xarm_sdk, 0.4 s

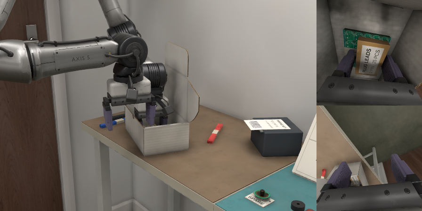R 225 -322 150, 1 0 -100, -95 -30 0, 92. L 277 -97 33, -1 0 -100, -95 -30 1, 64. Base. Camera 277 -1170 480, 2 95 -32, 100 -2 0
right.set_servo_cartesian([225.2, -322.3, 150.1, -179.8, -0.3, -72.2])
right.set_gripper_position(830)
left.set_servo_cartesian([277.3, -97.2, 32.8, 179.7, 0.1, -72.7])
left.set_gripper_position(579)
base.move(0.0, 0.0, 0.0)

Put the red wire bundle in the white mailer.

right.set_servo_cartesian([225.3, -322.3, 150.1, -179.8, -0.3, -72.3])
left.set_servo_cartesian([277.5, -97.1, 78.6, 179.7, 0.1, -72.7])
base.move(0.0, -0.1, 0.0)
